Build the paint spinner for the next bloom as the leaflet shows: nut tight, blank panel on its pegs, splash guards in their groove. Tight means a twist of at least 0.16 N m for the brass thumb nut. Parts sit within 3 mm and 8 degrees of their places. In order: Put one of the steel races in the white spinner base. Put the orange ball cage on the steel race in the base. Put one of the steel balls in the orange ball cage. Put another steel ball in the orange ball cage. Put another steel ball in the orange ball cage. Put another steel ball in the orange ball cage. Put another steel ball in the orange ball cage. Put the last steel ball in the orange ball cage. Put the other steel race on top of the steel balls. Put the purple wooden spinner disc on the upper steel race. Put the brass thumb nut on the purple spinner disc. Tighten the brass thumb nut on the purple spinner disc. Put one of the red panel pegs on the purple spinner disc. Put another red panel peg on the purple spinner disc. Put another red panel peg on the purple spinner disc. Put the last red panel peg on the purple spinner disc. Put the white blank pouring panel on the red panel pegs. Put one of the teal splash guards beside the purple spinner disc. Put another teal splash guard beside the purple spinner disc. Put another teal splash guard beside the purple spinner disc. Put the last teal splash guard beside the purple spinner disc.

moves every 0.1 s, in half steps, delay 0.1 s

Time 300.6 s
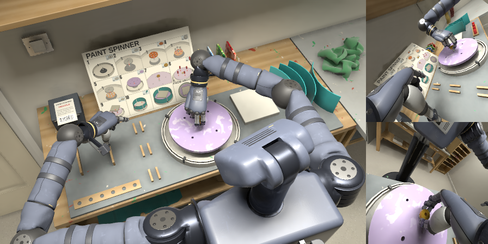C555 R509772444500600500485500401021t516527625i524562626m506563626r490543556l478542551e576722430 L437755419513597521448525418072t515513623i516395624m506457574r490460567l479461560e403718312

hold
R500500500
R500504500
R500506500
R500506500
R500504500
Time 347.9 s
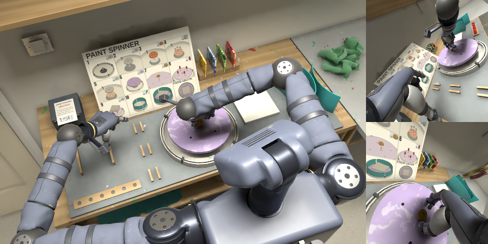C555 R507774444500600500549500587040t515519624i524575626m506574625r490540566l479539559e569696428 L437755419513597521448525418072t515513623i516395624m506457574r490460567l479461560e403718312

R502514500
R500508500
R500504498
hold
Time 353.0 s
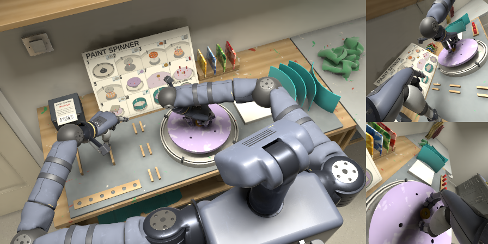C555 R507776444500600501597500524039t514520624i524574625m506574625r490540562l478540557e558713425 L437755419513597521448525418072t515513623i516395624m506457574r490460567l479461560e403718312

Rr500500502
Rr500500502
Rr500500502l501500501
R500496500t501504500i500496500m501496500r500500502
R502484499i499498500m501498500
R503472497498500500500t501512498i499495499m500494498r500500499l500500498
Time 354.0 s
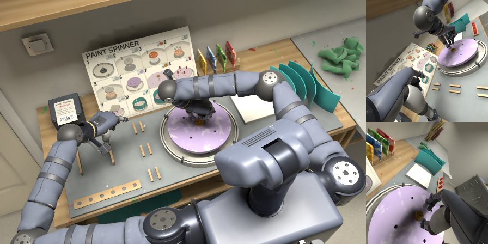C555 R508766444500600500597500526024t516529623i524568625m506567624r490540565l479539559e559706425 L437755419513597521448525418072t515513623i516395624m506457574r490460567l479461560e403718312

R543492493500468500500t499495502i500502501m500502502r500500501l500500501e545444508
R556500490500460500500m500502501e561448510
R569504487498450500500e579462514
R577504487498442500500e597470514
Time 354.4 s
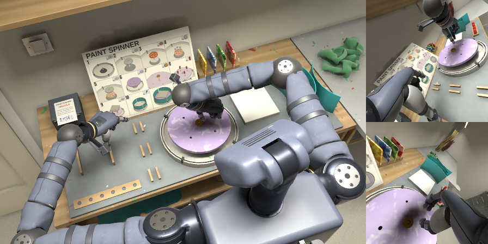C555 R520765441500600500584500555029t515525625i524569625m506569626r490540566l478539560e574693428 L437755419513597521448525418072t515513623i516395624m506457574r490460567l479461560e403718312

R581504486500436500500e607472508
R584504485500434500500e615476502
R584504485498434500500e623480494
R584506485498436500500e632500488
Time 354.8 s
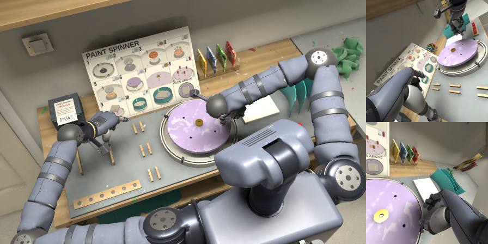C555 R537766439500600500549500587030t515525625i524569626m506570626r490540566l478539560e598687429 L437755419513597521448525418072t515513623i516395624m506457574r490460567l479461560e403718312

R584506485500436500500
R581506486500438500500
R575504487500444500500
R567504485500448500500
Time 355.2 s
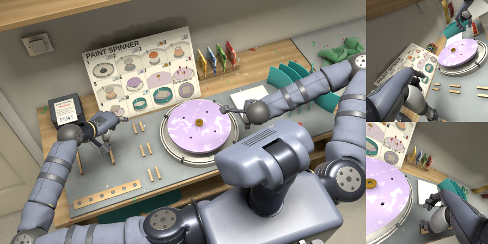C555 R553767436500600500510500599030t515525625i524569626m506570626r490540566l478539560e621689424 L437755419513597521448525418072t515513623i516395624m506457574r490460567l479461560e403718312

R558504487500452500500
R552506489500458500500e605544430
R543518493500468500500e584556439
R534532496500476500500e561558450
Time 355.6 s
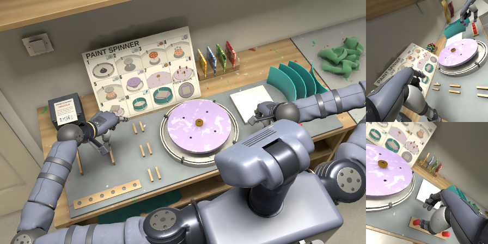C555 R565768433500600500477500597030t515525625i524569626m506570626r490540566l478539560e647696411 L437755419513597521448525418072t515513623i516395624m506457574r490460567l479461560e403718312

R521544497500484500500e533544471
R511546498500492500500e511530490
R504536499e498518501
R502524500500500500500
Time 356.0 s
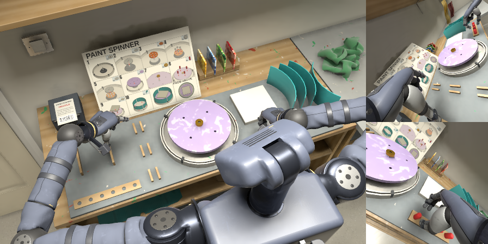C555 R569778433500600500467500594030t515525625i524569626m506570626r490540566l478539560e655706404 L437755419513597521448525418072t515513623i516395624m506457574r490460567l479461560e403718312

R500512500
R500506500
hold
hold
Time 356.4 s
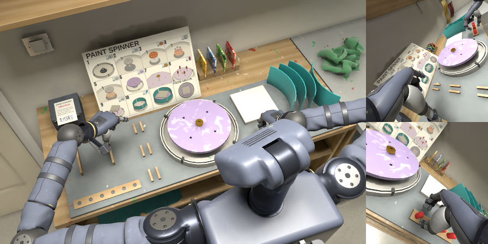C555 R569780433500600500467500594030t515525625i524569626m506570626r490540566l478539560e655707404 L437755419513597521448525418072t515513623i516395624m506457574r490460567l479461560e403718312

R500500500t500502500i500499500m500498500
R500510502t500507500i500495500m500494500
R500520502
R500526502t500506500i500494500m500494500
R500526500t500506500i500494500m500494500
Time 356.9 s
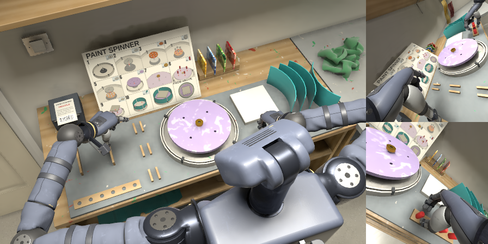C555 R569783433500600500467500594019t515531625i524565626m506564626r490540566l478539560e654708406 L437755419513597521448525418072t515513623i516395624m506457574r490460567l479461560e403718312

R500520500t500505500i500494500m500494500
R500514500t500506500i500494500m500494500
R500508500t501504498i500498499m500498499e504510499
Rt502510496i499496498m500497498r500500498l501500499e505516497
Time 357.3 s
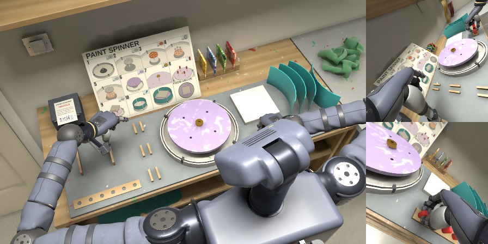C555 R569786433500600500467500594012t514533625i524560626m506559626r490540566l478539560e653709406 L437755419513597521448525418072t515513623i516395624m506457574r490460567l479461560e403718312

Rt502516494i499494497m500495497r500500497l501500497
Rt502516495i498493498m500494497
Rr500500497l501500497
Rr500500497l501500497
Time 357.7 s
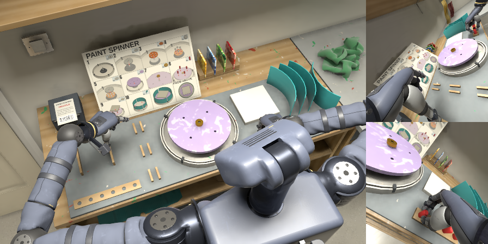C555 R569786433500600500467500594010t515535624i524560625m507559625r490540563l479539557e654711406 L437755419513597521448525418072t515513623i516395624m506457574r490460567l479461560e403718312

Ri499492497
Rr500500497l500500498
Rl500500498
hold
Ri498493498r500501498l500501498
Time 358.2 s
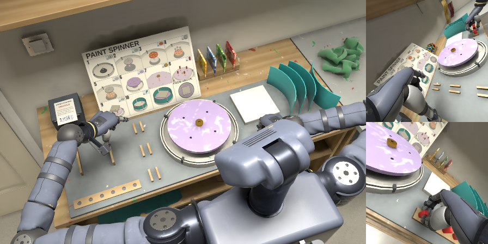C555 R569786433500600500467500594010t515535624i524560625m507559625r490540559l479539553e654711406 L437755419513597521448525418072t515513623i516395624m506457574r490460567l479461560e403718312

R500492500
R500478500
R500456500r500501499l500501499
R498438500
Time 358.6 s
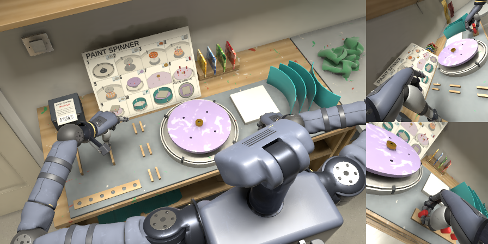C555 R569783433500600500467500594010t515535624i524561626m507559625r490541558l479540552e654710405 L437755419513597521448525418072t515513623i516395624m506457574r490460567l479461560e403718312

R489424502
R476420505i499492497r499501499l500501499
R445436514e450456546
R415458523
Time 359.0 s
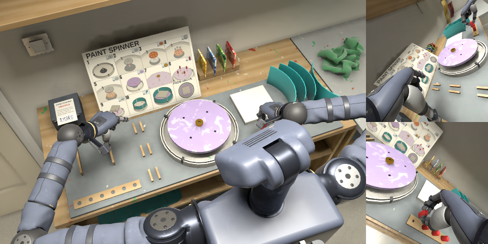C555 R565768434500600500467500594010t515535624i524561625m507559625r490542557l478542551e654705405 L437755419513597521448525418072t515513623i516395624m506457574r490460567l479461560e403718312

R395480527
R389492526
R389496526e383482563
R391496526e388482550
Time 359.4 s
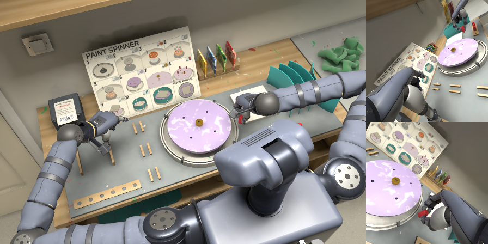C555 R543764440500600500467500594010t515535624i524561625m507559625r490542556l478542551e634698421 L437755419513597521448525418072t515513623i516395624m506457574r490460567l479461560e403718312

R391496526
R391496526
R391496526
R393496527e394502514
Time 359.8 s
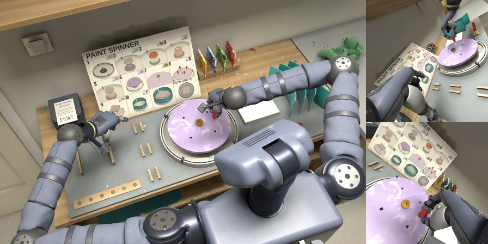C555 R516763446501600500467501594010t515535624i524561625m507559625r490542556l478542551e604697431 L437755419513597521448525418072t515513623i516395624m506457574r490460567l479461560e403718312

R398496526e402498506
R406498523
R426508518
R450520513
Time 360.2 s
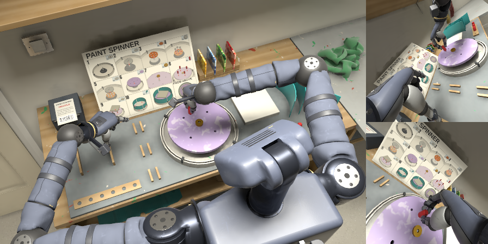C555 R496763450501600500467501594010t515535624i524561625m507559625r490542556l478542551e584698431 L437755419513597521448525418072t515513623i516395624m506457574r490460567l479461560e403719312

R475524509
R493522504
R500514500
R502506500
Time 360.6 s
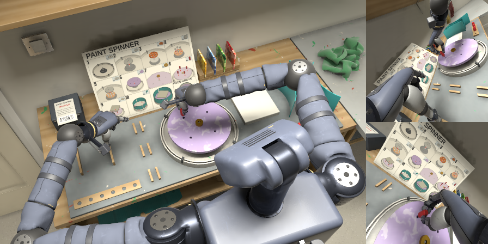C555 R493767452500600500467500594010t515535624i524561625m507559625r490542556l478542551e581701431 L437755419513597521448525418072t515513623i516395624m506457574r490460567l479461560e403719312

R502502500
R502504500
hold
hold
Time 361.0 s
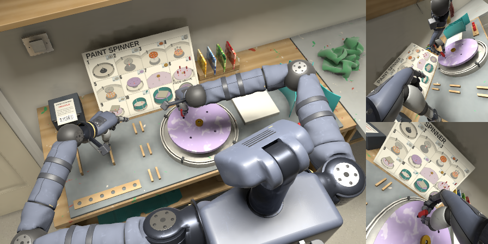C555 R493768452500600500467500594010t515535624i524561625m507559625r490542556l478542551e581701431 L437755419513597521448525418072t515513623i516395624m506457574r490460567l479461560e403719312

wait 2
R504504501t503515495r500501499
R506508501500500502500
R504510501
R500510500
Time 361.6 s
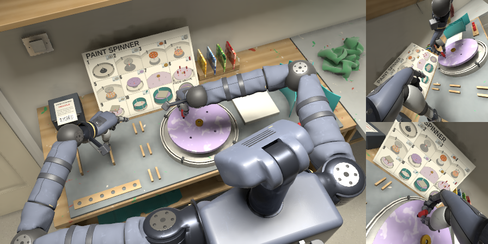C555 R494769452499600500467500594010t515535624i524561625m507559625r490543556l478542550e582702431 L437755419513597521448525418072t515513623i516395624m506457574r490460567l479461560e403719312

R498510500
R500510498
R500510498
R500510500
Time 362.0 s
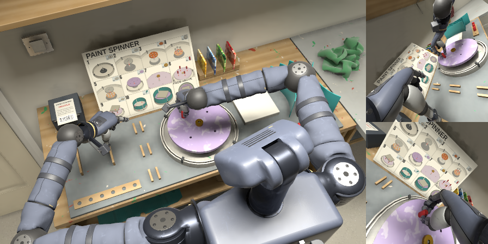C555 R494772452499600500467500594010t515535624i524561625m507559625r490543556l478542550e581704432 L437755419513597521448525418072t515513623i516395624m506457574r490460567l479461560e403719312

R500508500
R502506500
hold
hold
